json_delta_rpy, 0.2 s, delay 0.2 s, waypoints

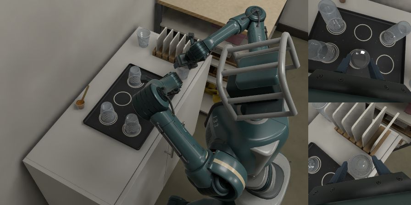R 389 -304 880, 37 -33 -87, -65 -76 1, 72. L 434 -46 868, 50 0 -87, 0 -100 0, 50. Base. Camera 26 707 2002, 27 -54 -80, -88 -48 3

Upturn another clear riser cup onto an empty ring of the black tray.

{"right": {"position": {"x": 0.0, "y": 0.0, "z": -3.0}, "rotation": {"roll": 0.7, "pitch": 0.0, "yaw": 0.1}, "grip": 0.62}, "left": {"position": {"x": -0.4, "y": -0.7, "z": -3.9}, "rotation": {"roll": -0.1, "pitch": 0.0, "yaw": 0.0}, "grip": 0.44}, "base": {"forward": -0.1, "left": 0.1, "turn_left": 0.0}}
